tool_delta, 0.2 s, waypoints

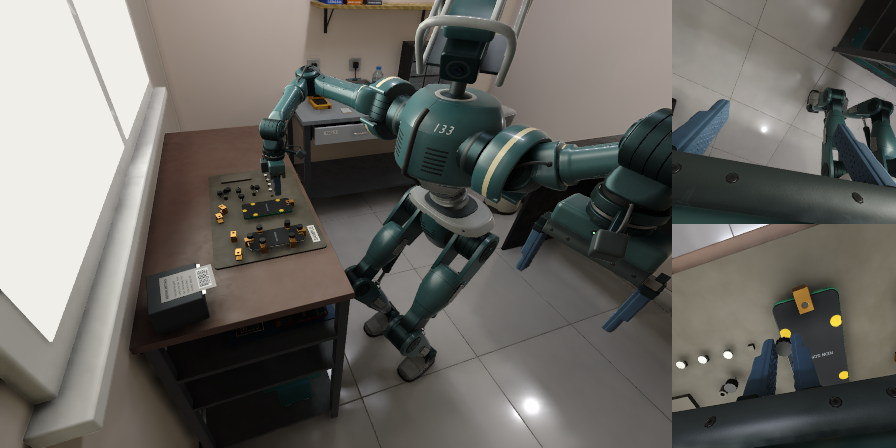R -173 588 912, 0 100 0, 28 0 -96, 16. L 328 331 288, 0 100 0, -54 0 84, 110. Base. Camera 649, 2 62 78, 100 -4 0

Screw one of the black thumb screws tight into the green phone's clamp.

R517515500500500447492 L500500500 B500500500
